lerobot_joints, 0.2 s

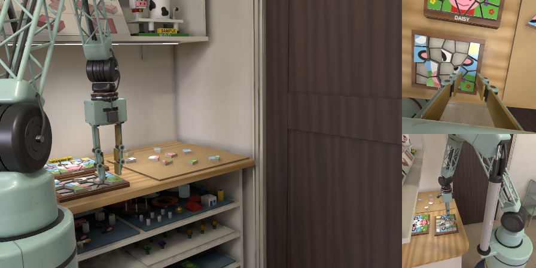R joints -43 29 130 1 20 134, 444 381 55, 0 0 -100, 100 -5 0, 47. Torso joints 7. Base. Camera -185 -883 425, 62 76 -18, 77 -64 -3
{"j1.pos": -42.5, "j2.pos": 29.3, "j3.pos": 130.4, "j4.pos": 0.7, "j5.pos": 20.2, "j6.pos": 134.4, "grip.pos": 26, "t1.pos": 6.9, "forward.pos": 0.0, "left.pos": 0.0, "turn_left.pos": 0.0}

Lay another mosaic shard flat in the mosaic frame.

{"j1.pos": -42.3, "j2.pos": 29.3, "j3.pos": 129.9, "j4.pos": 0.7, "j5.pos": 20.7, "j6.pos": 134.2, "grip.pos": 10, "t1.pos": 6.9, "forward.pos": 0.1, "left.pos": 0.0, "turn_left.pos": 0.0}
